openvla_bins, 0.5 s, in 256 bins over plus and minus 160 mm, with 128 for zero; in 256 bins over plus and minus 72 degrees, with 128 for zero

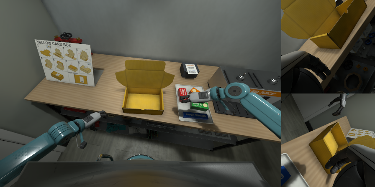R 286 46 610, 3 25 97, -100 -6 4, 63, tips 15 8 124, 21 86 125, 4 85 125. L -237 175 626, 7 48 88, -49 78 -38, 64, tips 15 -7 124, 21 -87 125, 4 -86 125. Base. Head 0 54. Camera 1407, 0 -58 -81

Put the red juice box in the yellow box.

140 75 182 126 128 127 166 128 128 128 128 128 128 128 128 128 128 128 128 128 128 128 170 128 128 128 128 128 128 128 128 128 128 128 128 128 128
